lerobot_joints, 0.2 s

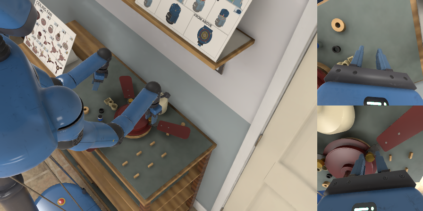R joints -18 31 61 0 -92 -165, 591 -55 896, 0 0 -100, 5 -100 0, 33. L joints 8 21 74 -11 -107 -43, 506 312 888, -24 15 -96, 54 84 -1, 38. Torso joints 775. Base. Camera -131 -797 2284, 45 44 -78, 75 -66 6
{"right_j1.pos": -17.5, "right_j2.pos": 30.6, "right_j3.pos": 61.4, "right_j4.pos": -0.2, "right_j5.pos": -91.9, "right_j6.pos": -165.3, "right_grip.pos": 35, "left_j1.pos": 7.5, "left_j2.pos": 21.0, "left_j3.pos": 73.5, "left_j4.pos": -10.9, "left_j5.pos": -107.1, "left_j6.pos": -42.5, "left_grip.pos": 40, "t1.pos": 775.5, "forward.pos": 0.0, "left.pos": 0.0, "turn_left.pos": 0.0}

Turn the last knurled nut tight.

{"right_j1.pos": -17.6, "right_j2.pos": 30.7, "right_j3.pos": 61.1, "right_j4.pos": -0.2, "right_j5.pos": -91.9, "right_j6.pos": -167.5, "right_grip.pos": 0, "left_j1.pos": 7.5, "left_j2.pos": 21.0, "left_j3.pos": 73.5, "left_j4.pos": -10.9, "left_j5.pos": -107.1, "left_j6.pos": -42.6, "left_grip.pos": 40, "t1.pos": 775.5, "forward.pos": 0.0, "left.pos": 0.0, "turn_left.pos": 0.0}
